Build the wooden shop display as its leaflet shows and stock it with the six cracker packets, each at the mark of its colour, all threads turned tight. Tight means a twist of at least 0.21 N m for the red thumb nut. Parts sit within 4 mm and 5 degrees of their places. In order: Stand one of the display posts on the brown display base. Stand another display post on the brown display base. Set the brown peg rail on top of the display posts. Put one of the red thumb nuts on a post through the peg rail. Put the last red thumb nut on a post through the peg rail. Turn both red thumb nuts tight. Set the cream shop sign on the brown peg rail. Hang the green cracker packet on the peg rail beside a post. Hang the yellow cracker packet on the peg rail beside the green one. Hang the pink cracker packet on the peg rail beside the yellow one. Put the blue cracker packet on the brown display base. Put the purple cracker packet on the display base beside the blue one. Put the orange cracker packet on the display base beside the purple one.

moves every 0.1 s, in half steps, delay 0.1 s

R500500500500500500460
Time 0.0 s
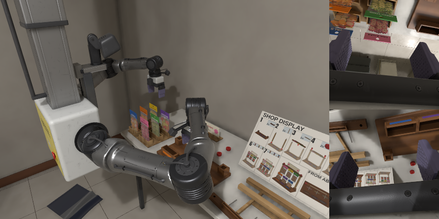C526 R530637446500600500441500580094e518604366 L488624561500600500559500419094e415591596

R521498505500494500460
R552494514498482500460
R581492520496472502500
R599492520496466500500
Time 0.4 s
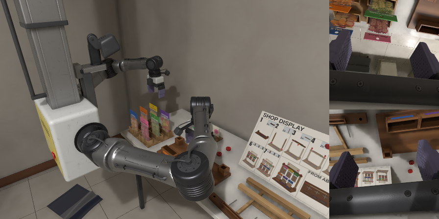C526 R538636448499600499432500574085e520603371 L487624561500600500559500419094e415591596

R604496513496462500460
R603498505496460500465
R598502496496460500500e516490534
R593506488496460500500
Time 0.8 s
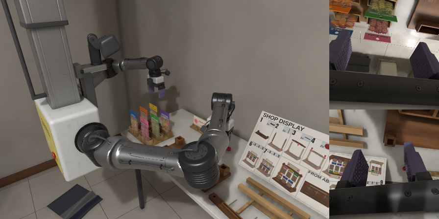C526 R557636450498600496417501555053e524602377 L487624561500600500559500419094e415591596

R586512479496460500500
R581518470498460500500
R576524462498460500500
R571528455500460498500
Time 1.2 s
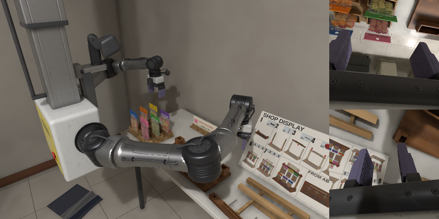C526 R576639444499600494404500527041e527602383 L488624562500600500559500419094e415592596

R564536452500460500500
R558542446500460500500e499512494
R553550443500460500500e499510494
R549556439502460500500e497516488
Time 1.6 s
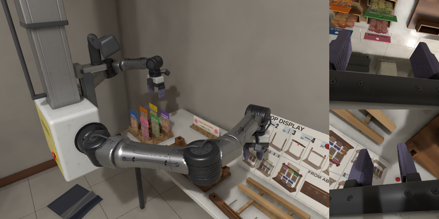C526 R588647434500600494400500499041e527605383 L488624562500600500559500419094e415591596

R543564440502460500500
R539570443502460500500
R536578447502460500500
R532582454504460501500
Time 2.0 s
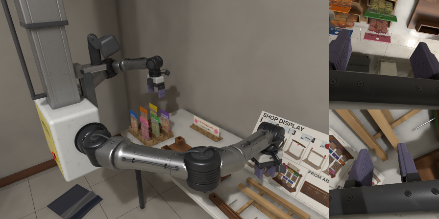C526 R597661422501600496404499471041e527610381 L487624561500600500559500419094e415592596

R529586460504462501500
R528588466504464501500
R523578475504468500500
R516558486504476500500
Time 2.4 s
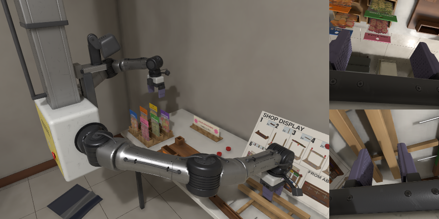C526 R602679415500600499415499448041e528617384 L487624562500600500559500419094e415592596

R511538493502484500500
R507524495502492500500
R504512498
R502504500500498500500
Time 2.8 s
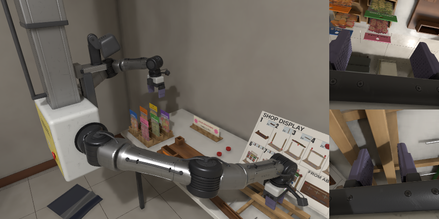C526 R604684414500600500419500441041e529620386 L488624562500600500559500419094e415592596

hold
R500500500
hold
R500512500
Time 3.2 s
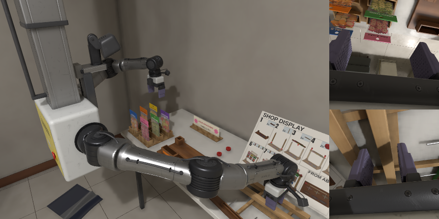C526 R604684414500600500420500441041e529620386 L488624562500600500559500419094e415592596

R500534500e501508508
R498546500e501510510
R498542500
R500532500
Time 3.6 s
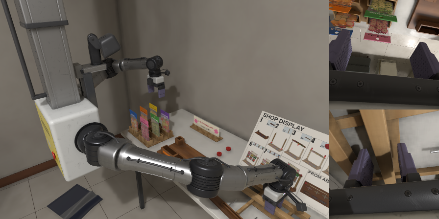C526 R604692414500600500420500441041e530623388 L487624562500600500559500419094e415591596

R502522500
R502512500500500498500
R500504502
hold
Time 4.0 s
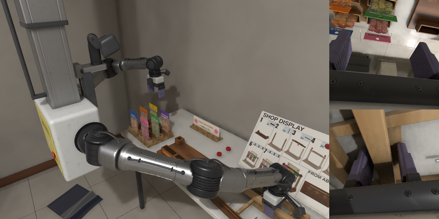C526 R604695414501600500420500441041e530624389 L488624562500600500559500419094e415591596

hold
R500500500500500500469
hold
hold
hold
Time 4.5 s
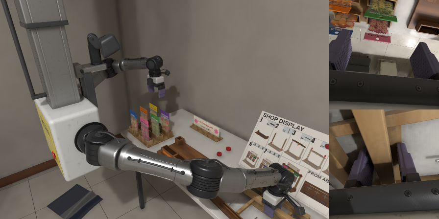C526 R604695414501600500420500441031e530624388 L488624562500600500559500419094e415591596

hold
hold
hold
R500482500 L490500513
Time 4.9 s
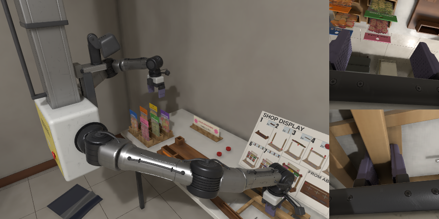C526 R604695414501600500420500441022e530624388 L488624562500600500559500419094e415591596

R500454500 L474500535
R496428515500496496500 L457500558
R489418538499488488500 L446500571
R481418561499482480500 L445500575
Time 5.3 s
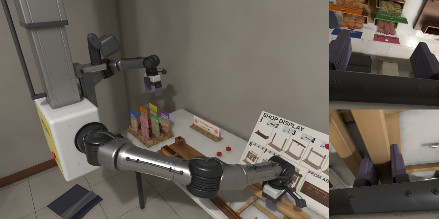C526 R603683418504600499422503438022e528619384 L480624572500600500559500419094e405593601

R475422572499478474500 L446500571
R470426580498476472500e487468475 L459500556
R466428583498474472500e492470485 L471500538e463500509
R464432585498474472500e495474493 L483500524
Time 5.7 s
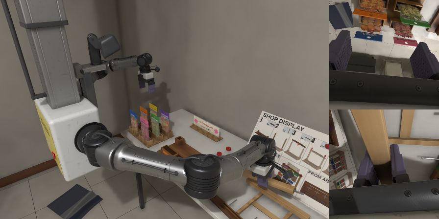C526 R597667433524597500435516426022e526612379 L471624583500600500559500419094e394595605

R462434585498476472500 L490498515
R459440588497476472500 L495500509
R455442588496476470500
R453446591498474470500 L500500500
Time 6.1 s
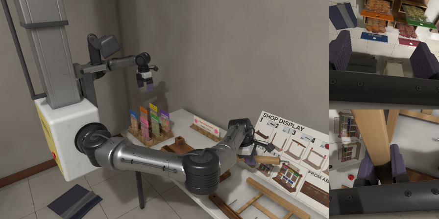C526 R588655451543590504454526415022e526608380 L470624586500600500559500419094e392595605

R451448591498474470500
R449452593498476472500e512476533
R447454593498476470500
R445458594498476470500
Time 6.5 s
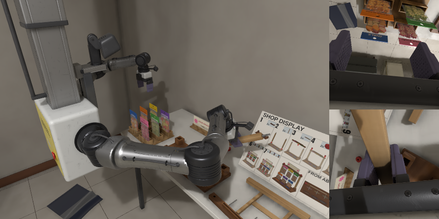C526 R578644470560579512475532409022e528604386 L470624586500600500559500419094e392595605

R443462594498476470500
R441464594500476470500
R441468594500474470500
R439472592498476470500e514482567
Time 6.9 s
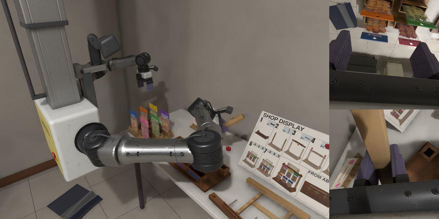C526 R566637489573564523499534406022e532602397 L470624586500600500559500419094e392595605

R437476593498476468500e513480573
R437480593500476468500e510482579
R437486591500476470500
R435490591498476470500
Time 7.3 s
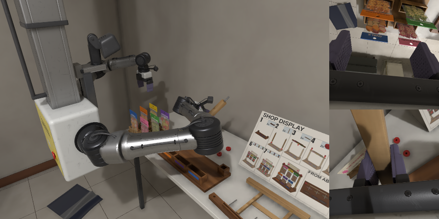C526 R554633508581547535522531408022e534598413 L470624586500600500559500419094e392595605

R433496589498476468500
R434504585500476468500
R434510581500476468500e495506587
R435520577500478470500e491508588
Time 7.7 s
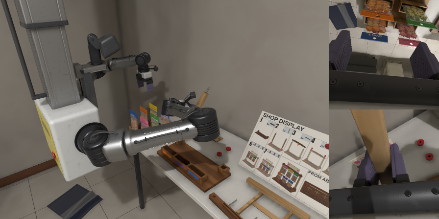C526 R540633526582529549543523413022e534599431 L470624586500600500559500419094e392595605

R438530570502478469500e488516584
R452536552501482476500
R470536532500488484500
R486530514501494492500
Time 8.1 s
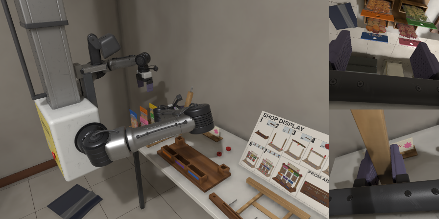C526 R530640537580515559557515419022e532603445 L470624586500600500559500419094e392595605

R495522505
R500512502
hold
R500502500
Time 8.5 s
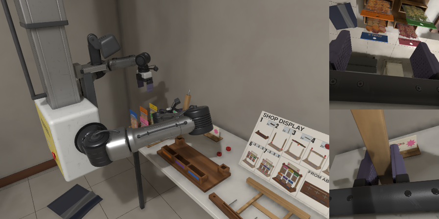C526 R529643538579513560558514420022e532605446 L470624586500600500559500419094e392595605

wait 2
R500502500
R500508500
R500512498
R500510498
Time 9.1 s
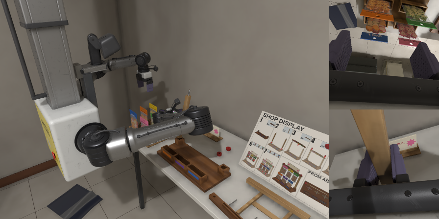C526 R529644538579513560558514420022e532606446 L470624586500600500559500419094e392595605

hold
R502500500
R504500500
R506500499
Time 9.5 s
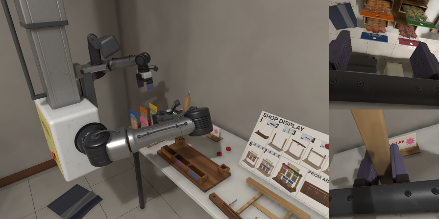C526 R529645537579513560558514420022e532606446 L470624586500600500559500419094e392595605

R508500499
R504502500500500498500
R496502500497500494500 L500500500
R492504501497500490500
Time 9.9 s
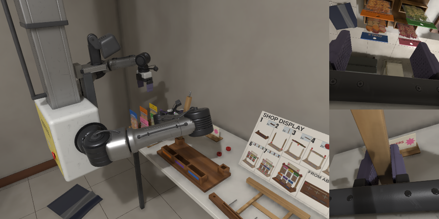C526 R530645537579513560558515420022e533607446 L470624586500600500559500419094e392595605

R490504501497500490500
R490504499497500490500
R490502499499500490500
R492504499497500490500
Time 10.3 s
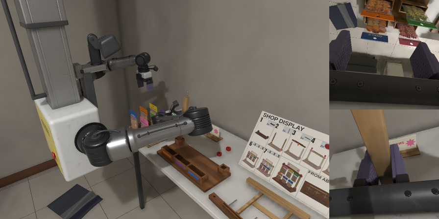C526 R528646538580509560559511420022e532607448 L470624586500600500559500419094e392595605

R490504501497500490500
R490504501497502490500
R492506501497500492500
R492506501497500492500
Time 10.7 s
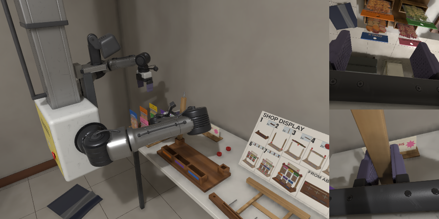C526 R525647538580505559559506419022e531608451 L470624586500600500559500419094e392595605

R492506501497500492500
R490506501497500492500
R492508499499500492500
R492508499499500494500
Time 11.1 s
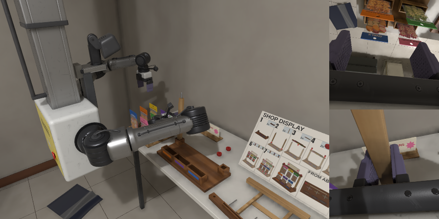C526 R524648538580502559559503420022e530609454 L470624586500600500559500419094e392595605

R494510501498500496500
R494508501498500496500
R496510500
R496512499500500498500
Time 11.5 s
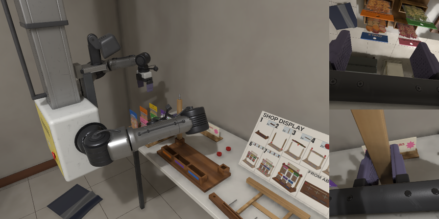C526 R522650539581500559559500419022e530610455 L470624586500600500559500419094e392595605

R498512498
R500512500498500500500
R500512500
R500510500
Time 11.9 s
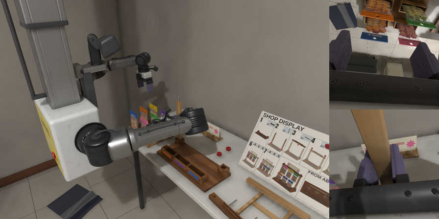C526 R522652539580499559559500420022e530612456 L470624586500600500559500419094e392595605

R500506498e499496504
hold
hold
hold
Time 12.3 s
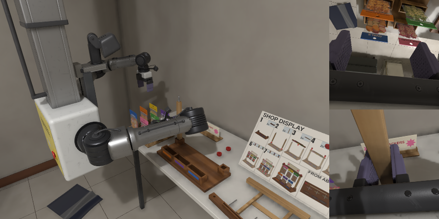C526 R522652539580499559559500420022e529611456 L470624586500600500559500419094e392595605

R500500498500500500500
hold
hold
hold
hold
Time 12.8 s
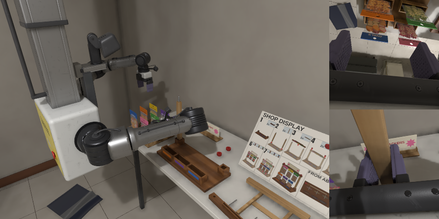C526 R522652539580499559559500420022e529611456 L470624586500600500559500419094e392595605

hold
hold
hold
R500500500500500500519
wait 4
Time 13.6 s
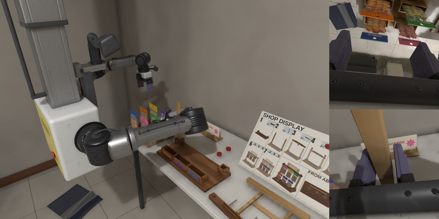C526 R522652538580499559559500420035e529612456 L470624586500600500559500419094e392595605

hold
R496500497
R475502481
R459506463498502502500
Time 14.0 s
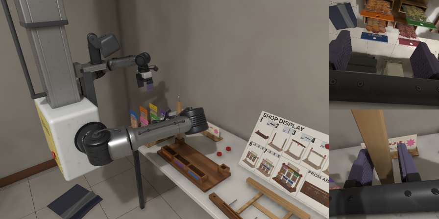C526 R521652538580499559559500420041e529611456 L470624586500600500559500419094e392595605

R460508439499506508500
R478506418500510512500
R508506400501516520500
R535508395499522524500e525504412 Le500500500
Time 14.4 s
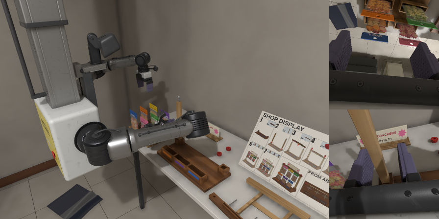C526 R515654522584506554554505416041e532614449 L470624586500600500559500419094e392595605

R555508396501526526500e525498396
R564506403502526528500e518496389
R571506408502526528500e512496384
R578506414502528528500e506490384
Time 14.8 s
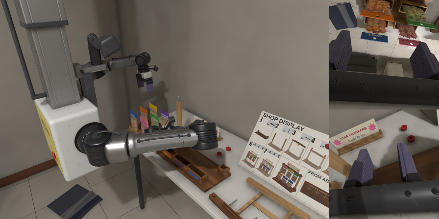C526 R528655502589523539537514408041e536614427 L470624586500600500559500419094e392595605

R583508419501528526500
R585508423501528526500
R587508425501528526500
R588508428503528526500
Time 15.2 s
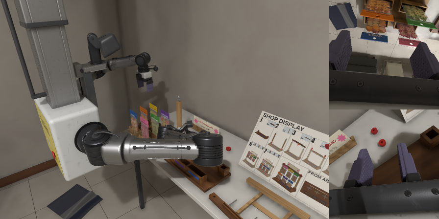C526 R545657486589540521514520403041e535613405 L470624586500600500559500419094e392595605

R588510430503528526500e482492422
R590512432503528526500e482490436
R590512434501528524500
R589512434501530524500
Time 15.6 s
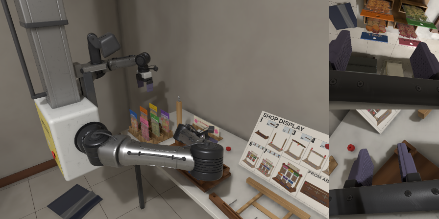C526 R563659471583555505491522403041e531611391 L470624586500600500559500419094e392595605

R587516437503530524500
R585516437503528524500
R583518437503528524500
R583520437503530524500
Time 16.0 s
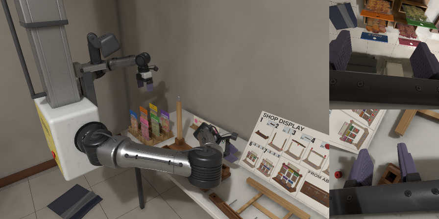C526 R579662460574567492471521407041e529612386 L470624586500600500559500419094e392595605

R581524437503530524500e503500508
R577526438503530524500e506496515
R573526438501530522500
R571530439501530522500
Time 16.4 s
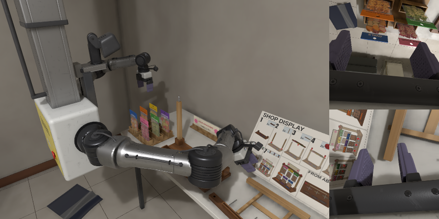C526 R597668446556580478446515417041e530612388 L470624586500600500559500419094e392595605

R567534437503530522500
R561538438503530522500
R551542437501528522500
R541542442500526518500
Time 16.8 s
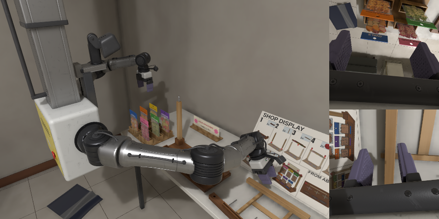C526 R610676433536588469428506431041e532616395 L470624586500600500559500419094e392595605

R528536454502520514500
R518526469501514510500
R510516481501508506500
R507510489498506502500
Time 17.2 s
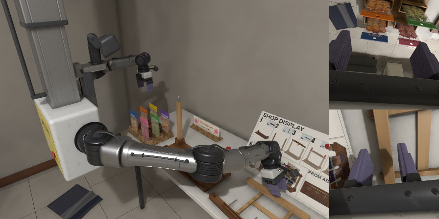C526 R614681425525591467420500440041e534620401 L470624586500600500559500419094e392595605

hold
R500502500
hold
hold
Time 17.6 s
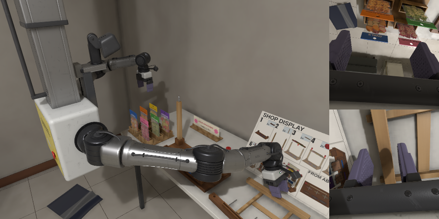C526 R614682425525591466419500441041e534620401 L470624586500600500559500419094e392595605

R507516491
R512534484
R512540484
R509532489
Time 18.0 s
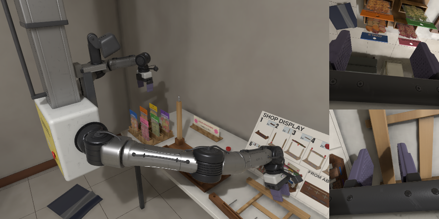C526 R616687422525591466419500441041e534623403 L470624586500600500559500419094e392595605

R507522491
R505514493
R502506498
hold
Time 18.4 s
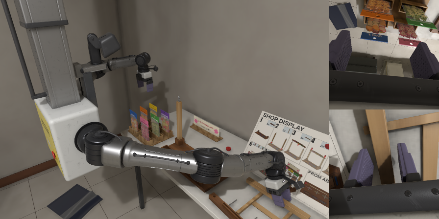C526 R617691421525591466419500441041e534626405 L470624586500600500559500419094e392595605

hold
hold
R500500498500500500469
hold
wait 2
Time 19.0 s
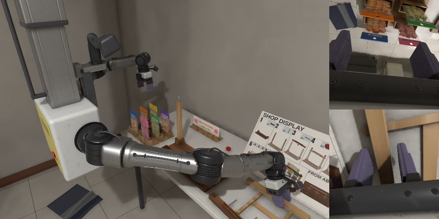C526 R617691421525591466419500441036e534625404 L470624586500600500559500419094e392595605

hold
hold
R500496500
R500472500
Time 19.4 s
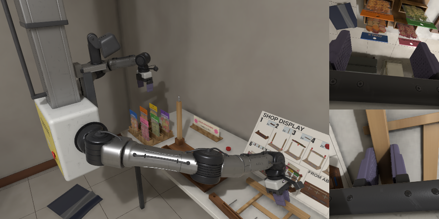C526 R617691421525591466419500441022e534625404 L470624586500600500559500419094e392595605

R504444503502498498500e500466486
R518420514505492491500e500458484
R532412528510486485500e501456490
R536412542513482478500e500464486
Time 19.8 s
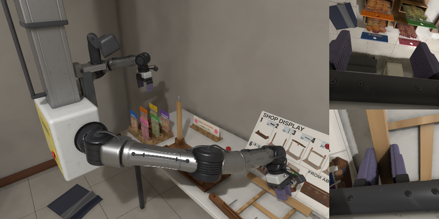C526 R619679423530590469422504438022e534618401 L470624586500600500559500419094e392595605

R535416550517478476500e496466484
R527426551517476476500
R521428552517476474500
R514436551517476474500
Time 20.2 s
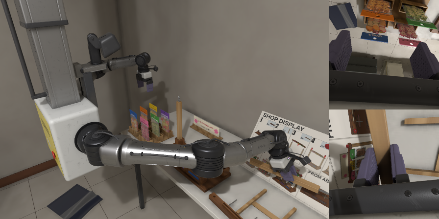C526 R626662432548586484434524428022e533612398 L470624586500600500559500419094e392595605

R509442553519476475500
R503446552519476475500
R498450551519474475500
R496452547519474475500
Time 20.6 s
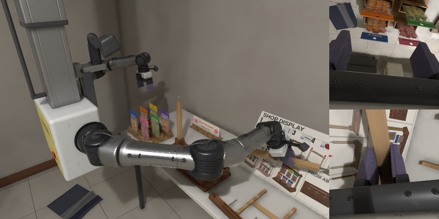C526 R627650443564577504453543423022e531611392 L470624586500600500559500419094e392595605

R494456545517474478500
R490460546517474478500
R488462546519474475500
R483466544519474475500
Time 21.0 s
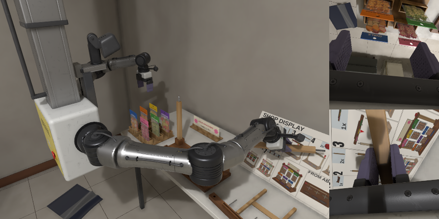C526 R625642453573564526476559423022e529611387 L470624586500600500559500419094e392595605

R483468540519474477500
R481470539517474478500
R478472535517474478500
R476474535517474478500
